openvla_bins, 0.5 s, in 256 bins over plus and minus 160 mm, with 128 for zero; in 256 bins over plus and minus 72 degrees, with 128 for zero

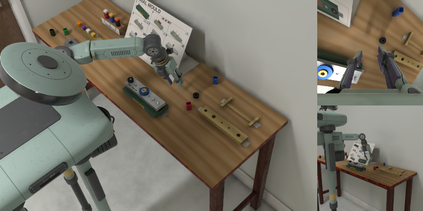R 71 -105 1820, 38 55 74, 86 9 -51, 42. Base. Camera 1437, -9 -64 -76

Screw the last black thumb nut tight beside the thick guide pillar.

177 149 127 128 103 83 90 128 128 128
